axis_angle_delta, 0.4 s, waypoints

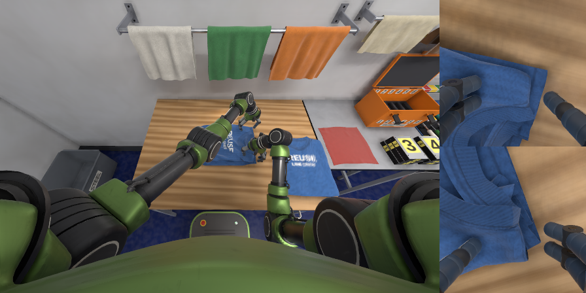R 457 -181 864, 0 2 -100, -32 -95 -2, 67, tips 0 -42 146, 12 41 147, -12 41 147. L 659 -178 863, -1 5 -100, 13 -99 -5, 66, tips 0 42 146, 12 -41 147, -12 -41 147. Base. Head 0 60. Camera 101 -2 1598, 50 0 -87, 0 -100 0

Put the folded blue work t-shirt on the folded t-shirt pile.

right position: 0.0 0.0 -1.0; rotation: -0.02 -0.74 -0.68 0.1; gripper: 6.7; thumb: 0.0 -0.1 0.0; index: 0.0 0.0 0.0; middle: 0.0 0.0 0.0
left position: 0.0 0.0 -1.0; rotation: -0.44 -0.85 0.30 0.1; gripper: 6.7; thumb: 0.0 0.0 0.0; middle: 0.0 -0.1 0.0
base: 0.0 0.0 0.0
